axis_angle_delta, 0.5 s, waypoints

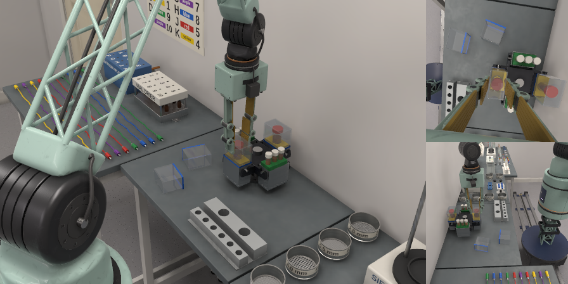R 645 312 152, 0 1 -100, 100 1 0, 43. Camera -90 -620 913, 48 69 -54, 82 -57 1

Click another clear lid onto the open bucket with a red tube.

position: 0.0 0.0 0.5; rotation: 0.83 -0.55 0.06 0.3; gripper: 3.5
